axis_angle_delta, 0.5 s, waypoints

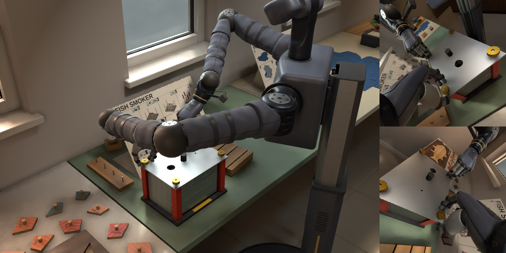R 408 41 183, 0 -1 -100, 54 84 -1, 33, tips 15 23 125, 24 71 125, 6 70 125, -10 40 62, -21 39 57. L 502 240 183, -1 0 -100, 51 86 0, 33, tips 15 -23 124, 24 -71 125, 6 -71 126, -10 -40 64, -22 -40 56. Base. Camera -74 1307 1062, 30 -79 -53, -94 -35 -1

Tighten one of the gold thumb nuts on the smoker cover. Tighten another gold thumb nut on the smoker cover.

right position: 0.2 0.1 0.1; rotation: 0.01 0.01 1.00 28.5; gripper: 3.4; thumb: 0.0 0.0 0.0; index: 0.0 0.1 0.0; middle: 0.0 0.1 0.0; ring: 0.0 -0.1 0.4; little: 0.1 0.0 0.2
left position: 0.0 0.1 0.0; rotation: -0.01 -0.01 1.00 28.4; gripper: 3.3; thumb: 0.0 0.0 0.0; index: 0.0 0.0 0.0; middle: 0.1 0.0 0.0; ring: 0.0 0.0 0.3; little: 0.0 0.0 0.3
base: 0.0 0.0 0.0
